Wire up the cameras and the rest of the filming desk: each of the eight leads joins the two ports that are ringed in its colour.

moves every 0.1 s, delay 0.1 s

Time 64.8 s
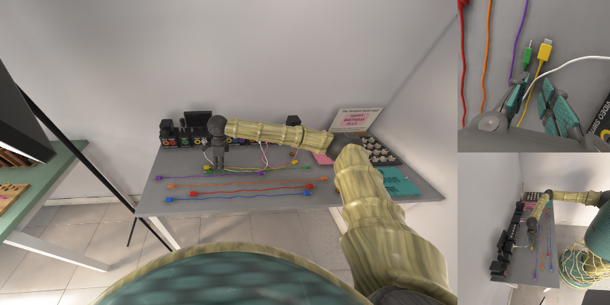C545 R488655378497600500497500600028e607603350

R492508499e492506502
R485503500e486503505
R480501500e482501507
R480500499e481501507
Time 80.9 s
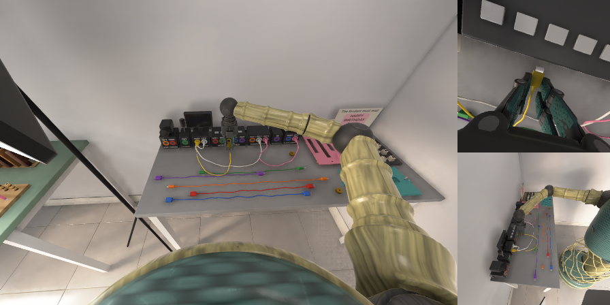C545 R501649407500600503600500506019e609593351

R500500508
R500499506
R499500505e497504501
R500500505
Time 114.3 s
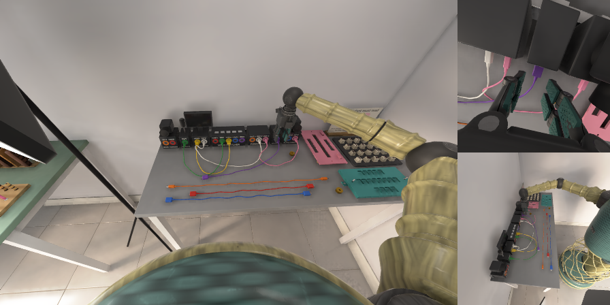C545 R571638413499600503600501506042e651589321

R465491479500480500500e494500506
R456500477500475500500e489501511
R452503475500474500500e487501513
R451505474499474500500e485503515
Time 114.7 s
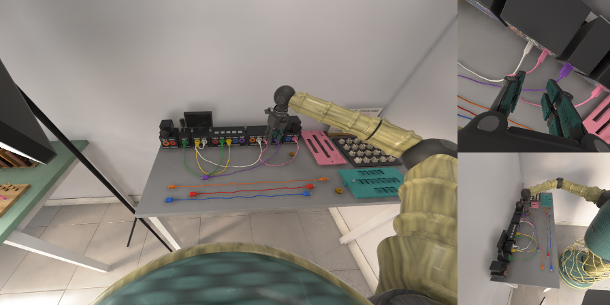C545 R555635404499600503593500536042e649588324

R451504475499474500500e483503516
R451504475500474500500e479506518
R450504475500474500500e479505518
R450505474500474501500e476504519
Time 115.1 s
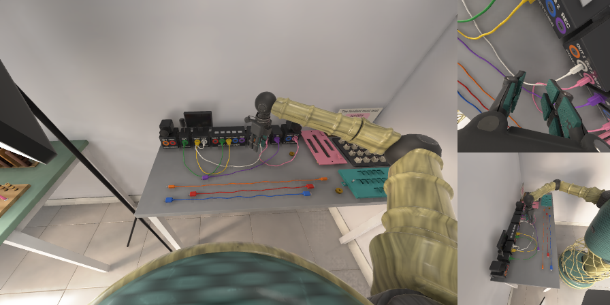C545 R534637392498600503572499570042e641589331

R451504475500474501500e473503520
R451504475500474500500e473503520
R451504474500474500500e468505521
R451504475499474501500e468504520
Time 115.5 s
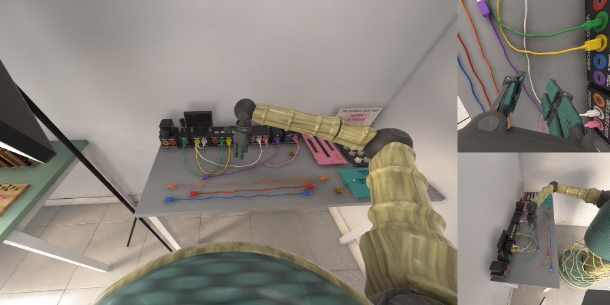C545 R512639381497600502539499592042e629591340

R451505475499474501500e465504520
R451505474500474500500e462505520
R452505475500475500500e460505519
R458508478500480501500e465505515
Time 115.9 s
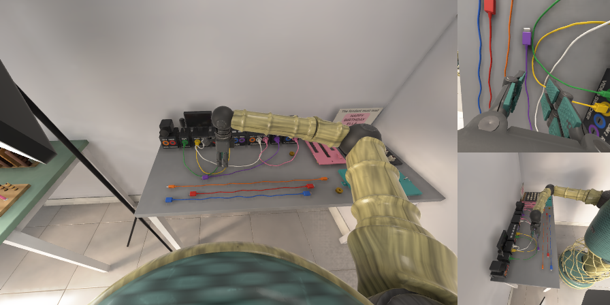C545 R491641370497600501499499600042e613593349

R466511482500485501500e472506511
R477511488500492501500e479507507
R485510493
R492506496
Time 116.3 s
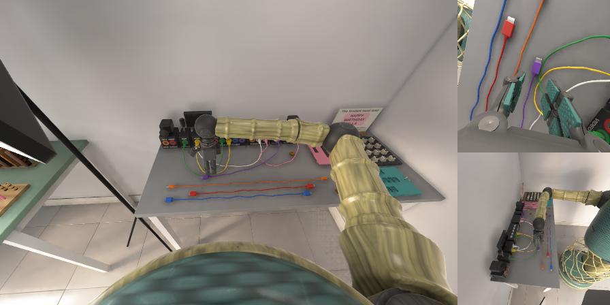C545 R478645363497600500481499598042e601595354

R497503498
R499501499
hold
hold
hold
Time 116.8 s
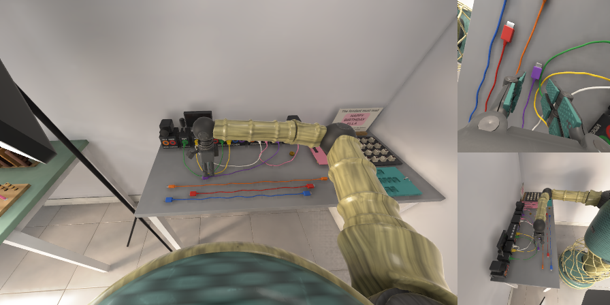C545 R476647362496600500481499598042e599596355

hold
R500508500500500500486
R500517501500499499500e499510499
R500521501e498512499
R499520500e498510499
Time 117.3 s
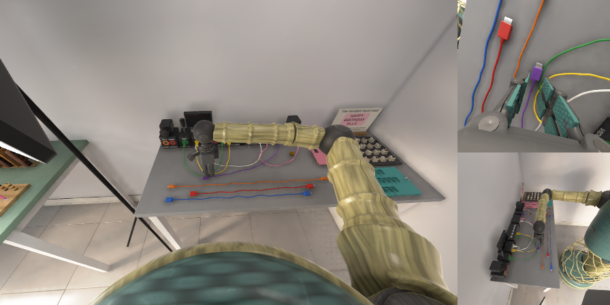C545 R476652362497600500480500598028e598598355

R499515500e499507499
R500509500e500505499
R500505500
hold
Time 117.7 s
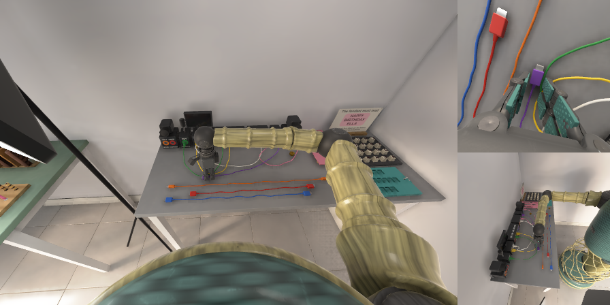C545 R476657363497600500480500598028e598601354

hold
R500501499499500500472
hold
hold
hold
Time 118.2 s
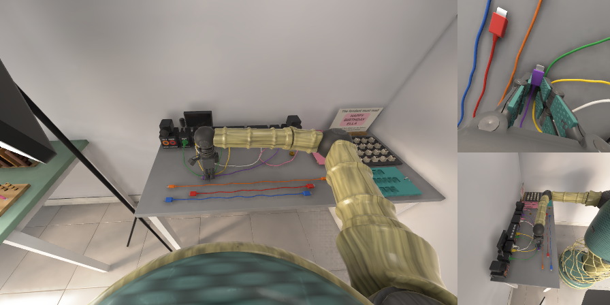C545 R476658362497600499480500598019e598601354

hold
hold
R501488502
R504475504500501500500e503487501
R508467508500502500500e506484500
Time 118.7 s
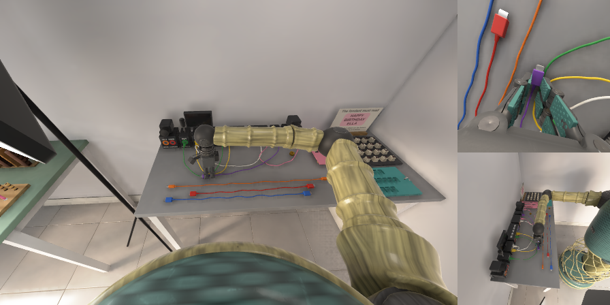C545 R476654363497600499480500598019e598600354

R511468511500505500500e511485498
R515476516500514500500e514489496
R519486518500523500500e515492495
R522493520500527500500e519495493
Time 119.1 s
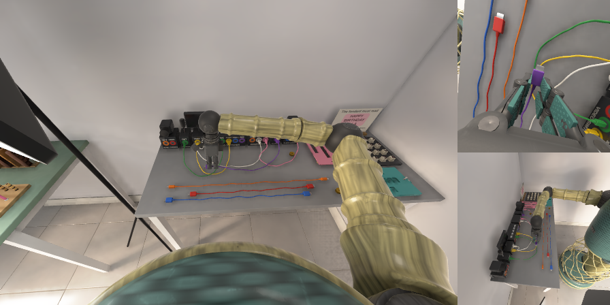C545 R482643369497600500496500600019e603594354

R523494522500528500500e517496493
R524494523500528499500e516498493
R524495522500527499500e515499493
R524494523501527499500e515497493
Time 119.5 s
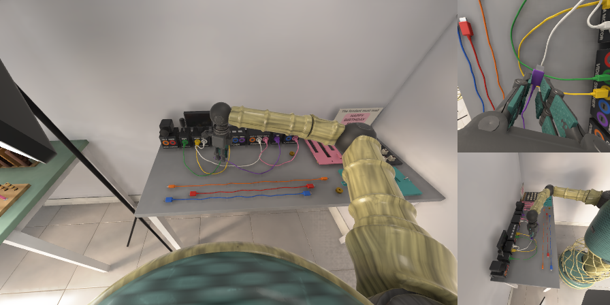C545 R493640378497600501538501593019e611592350

R524494522501528500500e514497493
R523495522500528500500e514497493
R523495522500527500500e512495494
R524494522500527499500e512496494
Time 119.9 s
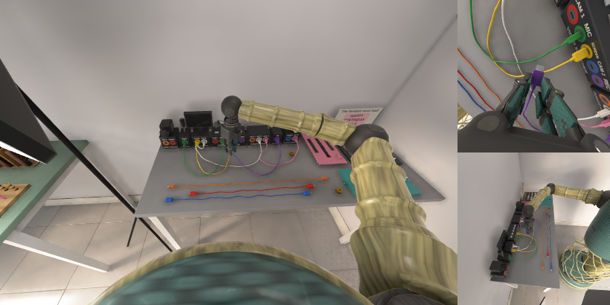C545 R503638388497600502573501569019e617592347

R524494522500528499500e511499494
R523495522501528500500e509496495
R522497521501527500500e509496495
R519500518500525500500e506501496
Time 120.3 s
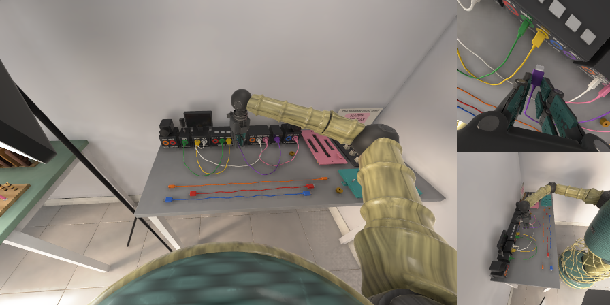C545 R514635398499600503595500533019e622590345

R514506515500522499500e504505497
R510517513501513499500
R508526511
R505525507500501500500
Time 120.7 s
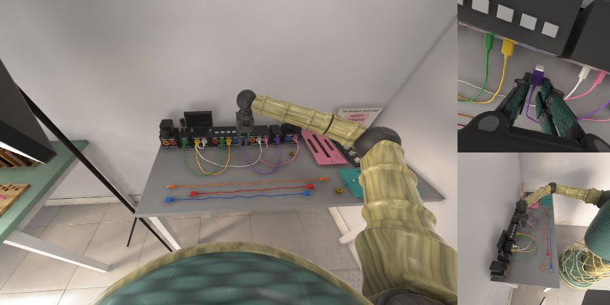C545 R520641405500600503600500507019e624592343

R502520504e500510499
R499512501e500509499
R499505500
R499501500
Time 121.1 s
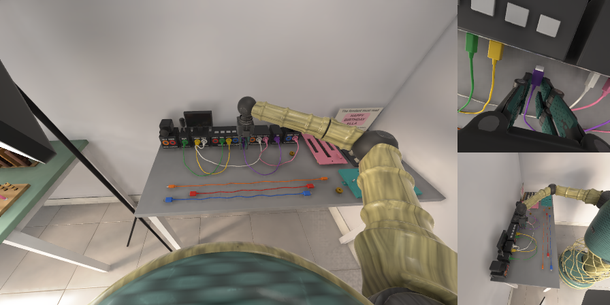C545 R520648406500600503600500506019e624595343

hold
hold
hold
hold
R499499503
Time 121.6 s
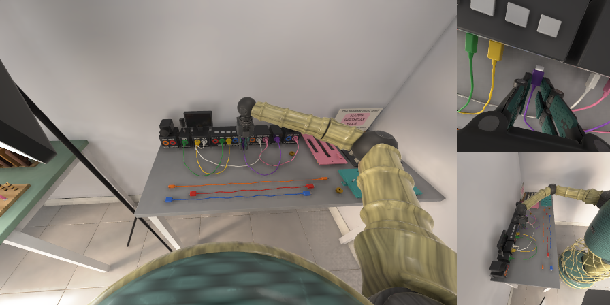C545 R520648407500600503600500506019e624595343

R499499506
R499500508
R499500509
R499499508
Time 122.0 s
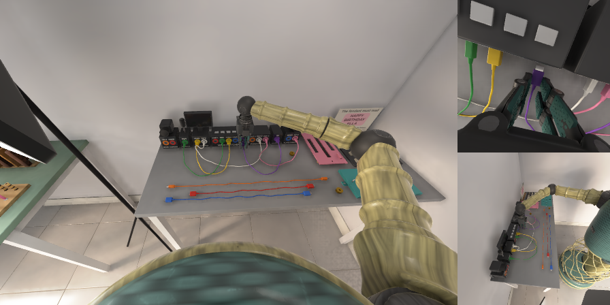C545 R520648409500600503600500506019e623595344

R499499506
R499500505
R499500506e499503500
R499501507
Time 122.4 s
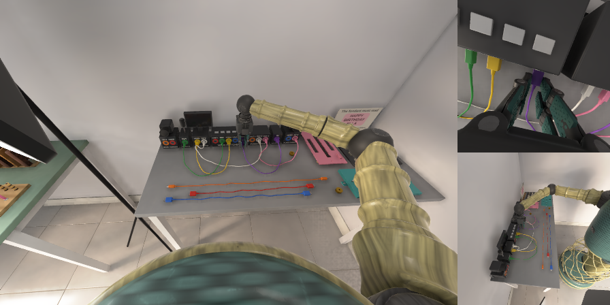C545 R520648412500600502600500506019e621594345

R499501509
R499502510
R499502511
hold
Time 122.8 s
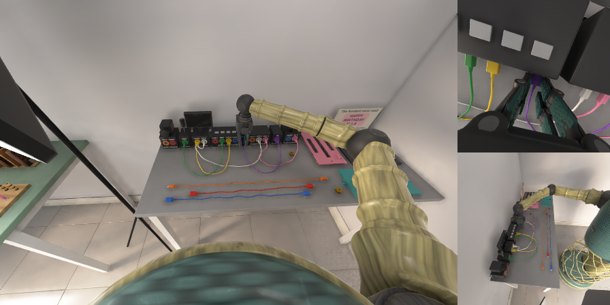C545 R520648413500600501600500506019e620595346

hold
R500502504
R500501501
hold
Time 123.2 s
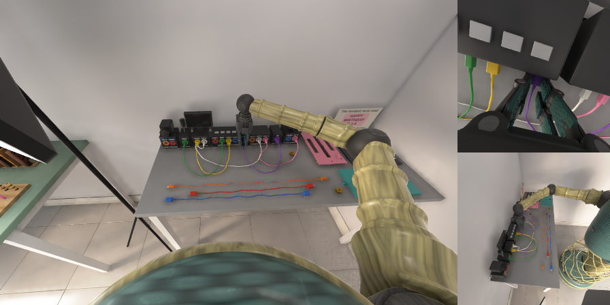C545 R520648413500600501600500506019e620595346

R499501501
hold
hold
R499501500501500500510
R499499499501500500508
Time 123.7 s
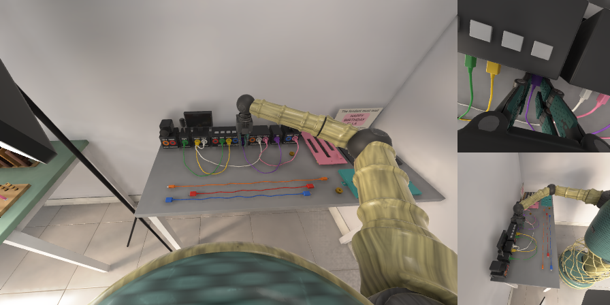C545 R520648413500600502600500506019e620595345

R500489497e502499499
R500476494500499500505e503494499
R497468488e504488499
R492467483500497500500e501485501
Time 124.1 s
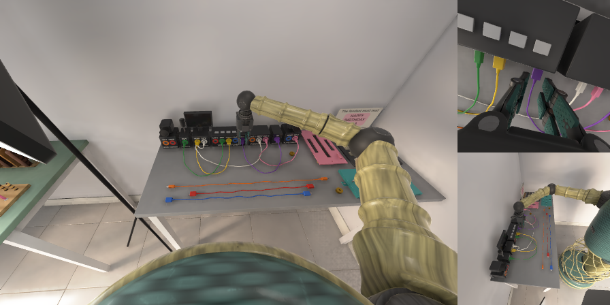C545 R519641411500600503600500507033e621593345

R479479478501488501500e496491503
R467493472501479501500e490497506
R459502468501474500500e484501509
R455505467501473500500e479504511
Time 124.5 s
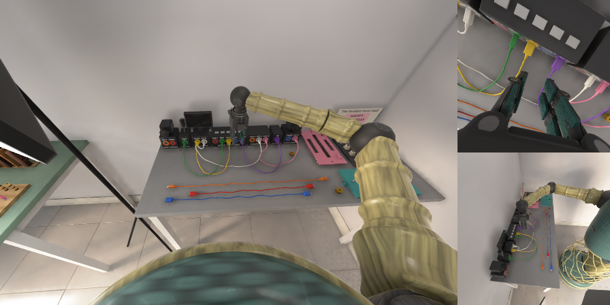C545 R509634400498600505596500529034e620589346

R454505466501473501500e478504511
R455506465501473501500e476506511
R456506466501473501500e475506511
R455506466501473502500e473505511
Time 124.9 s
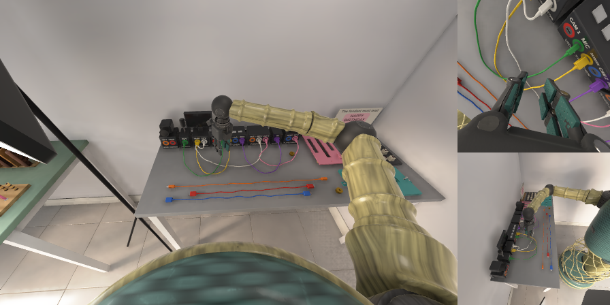C545 R489637385496600506576500565034e610591351

R455505466500473502500e471505511
R455505466500473502500e468506511
R455506466501473502500e467507510
R455506466501474502500e463505510
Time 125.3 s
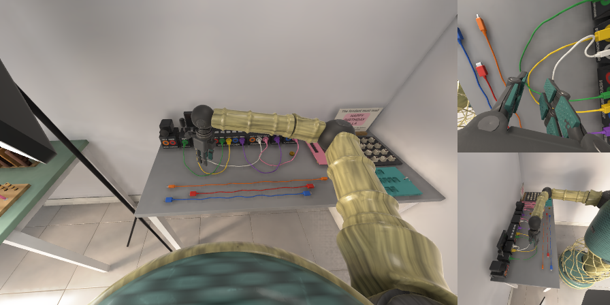C545 R470639370491600504543500590034e596593356

R455505465500474502500e462505509
R456507466499474502500e461506508
R461509470500478502500e465507506
R468512475500484502500e469511503
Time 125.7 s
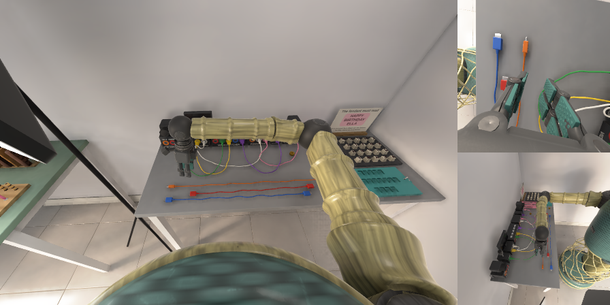C545 R451642355488599500505500600034e580595360

R477511483500491501500e479508502
R486510489e488505501
R493506494e494505500
R497503497
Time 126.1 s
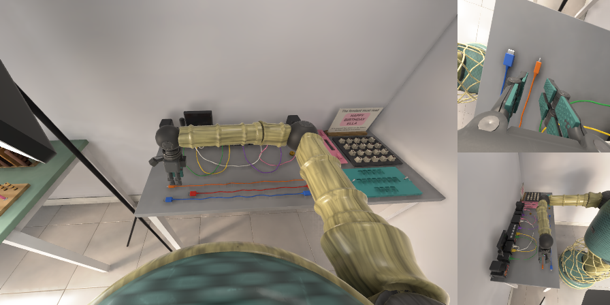C545 R442647348487599499493500600034e569598361

hold
hold
hold
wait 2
R499508501500500500486
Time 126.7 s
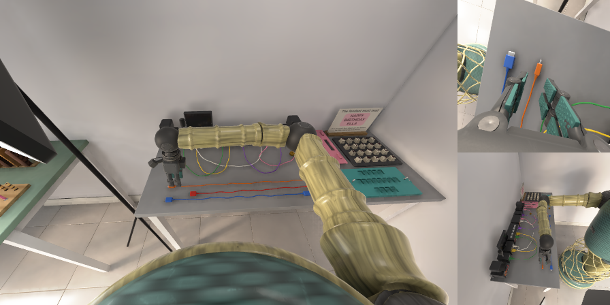C545 R441647348487599499494500600034e568599361

R498517502
R497521501e497513498
R498519501e498512498
R499514500e500507499
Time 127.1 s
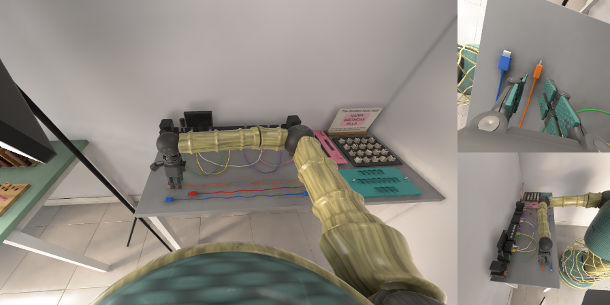C545 R440654348487599499494500600034e568602360

R499509500e499505499
R499505500e499504499
R500502500
hold
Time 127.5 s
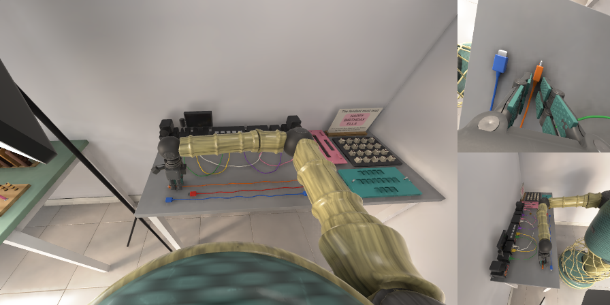C545 R440658348487599499494500600020e568605360

R500500500
R499500500500500500480
hold
hold
hold
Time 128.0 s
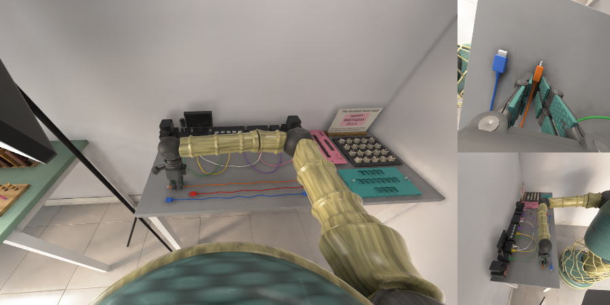C545 R440658348487599499494500600011e568605360

hold
hold
R499487502
R497474505e496486503
R493469509500502500500e492485503
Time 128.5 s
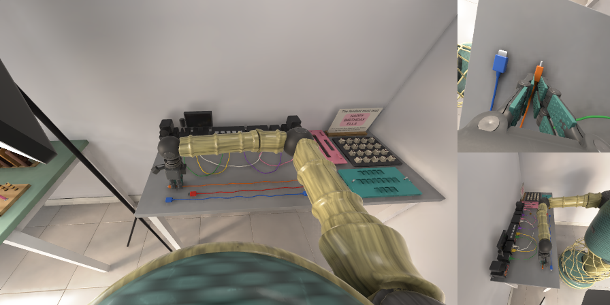C545 R440656349487599499494500600011e567603360

R490471513500506499500e489486503
R488479517500514500500e488489502
R486491518500523500500e488493502
R485497521500527500500e485498501
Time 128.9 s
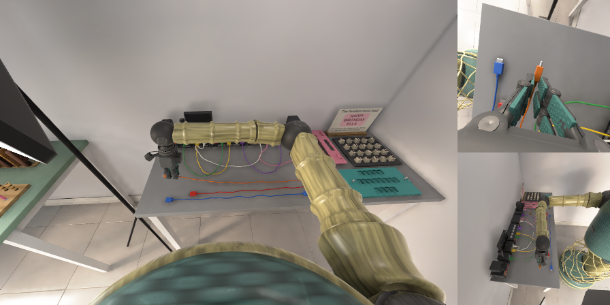C545 R436645354488599500504500600011e563598362

R483499523501527500500e483499501
R482499523501527500500e482499500
R483500522501528500500e481499500
R483499523501528500500e481497500
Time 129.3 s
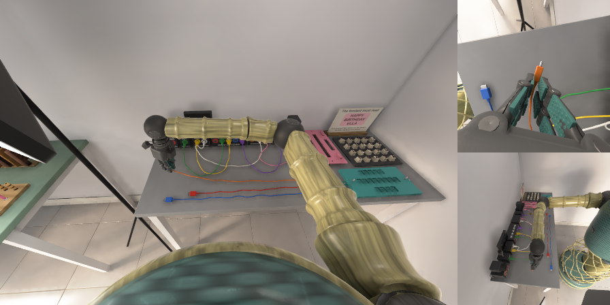C545 R429644364489599505544501590011e556597362

R484500523501527500500e480501499
R484499523501527501500e479500499
R483500523501528501500e477498499
R483500523501528500500e476498498
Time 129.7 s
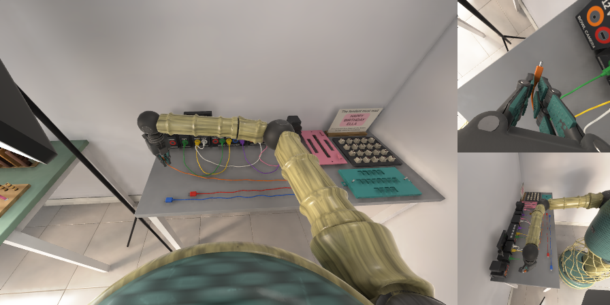C545 R422643374492599509577501563011e547596362

R483500523501527500500e475499497
R486502522501527500500e476499497
R488504522501525500500e479502496
R489506523501519500500
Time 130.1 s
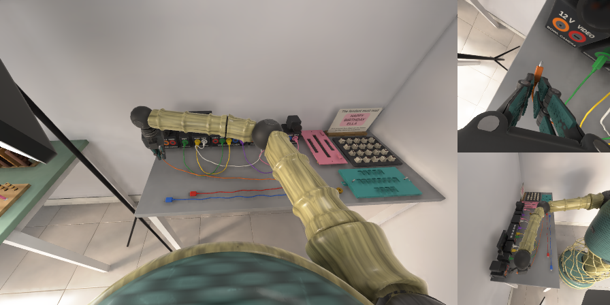C545 R415644384497599512597500526011e536596360

R491508524501511500500
R494509520501505501500
R498509516e495505499
R500506510
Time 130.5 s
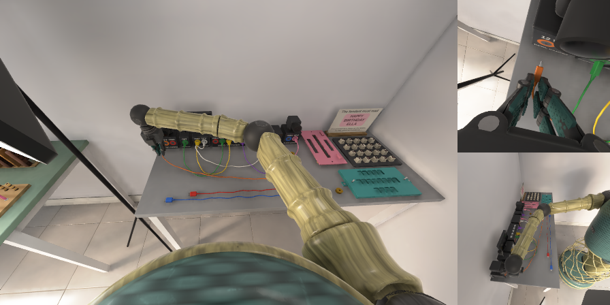C545 R411647394499599513600500506011e529596359

R499503505
hold
hold
hold
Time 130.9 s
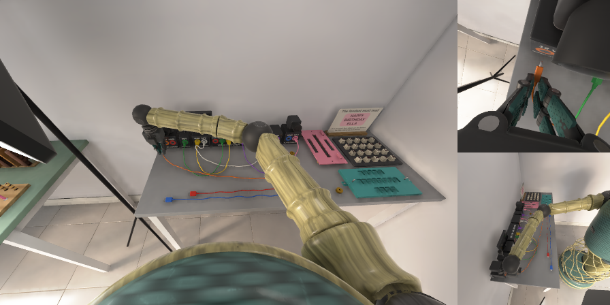C545 R410649397499599513600501506011e528597359

hold
hold
R500499503
R500499507
R500499509
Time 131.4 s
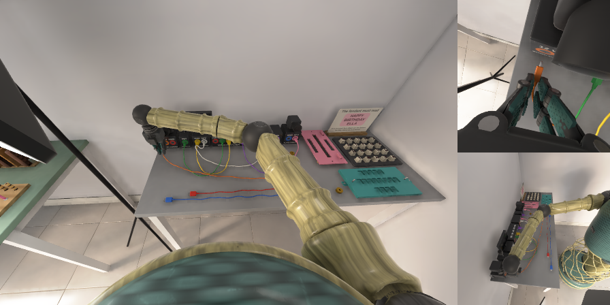C545 R410649398498599513600501506011e528597359

R500500509
R500500508
R500500506
R500500505e498504499
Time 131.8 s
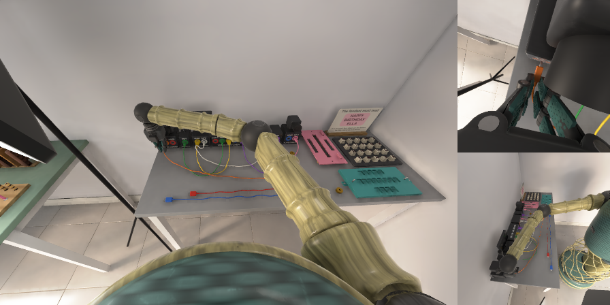C545 R410649401498599513600501506011e526596358

R500500506
R500501507
R500501508
R500501510
